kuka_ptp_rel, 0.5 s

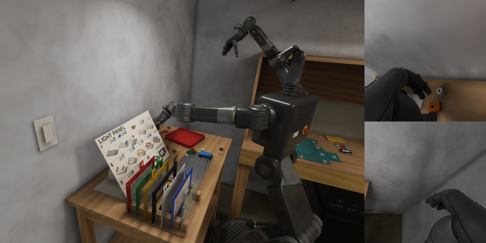R joints 130 21 -75 54 -97 104 -147, 519 -161 574, 0 0 -100, 100 0 0, 96, tips 15 -12 123, 21 106 124, 4 106 125, -13 107 122, -28 104 102. L joints 85 36 -101 63 48 -85 106, 613 404 63, 4 12 -99, -32 -94 -13, 30, tips 16 -24 125, 24 -69 126, 6 -69 125, -10 -40 66, -21 -39 60. Torso joints 360. Base. Camera -434 1021 656, 71 -59 -37, -62 -78 6

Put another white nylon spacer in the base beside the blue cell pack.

R: PTP_REL {A1 0.06, A2 0.07, A3 0.04, A4 0.19, A5 0.03, A6 0.08, A7 0.12}
L: PTP_REL {A1 -3.79, A2 -6.46, A3 1.54, A4 -18.03, A5 0.49, A6 6.82, A7 -5.78}
L: GRIP(30.6)
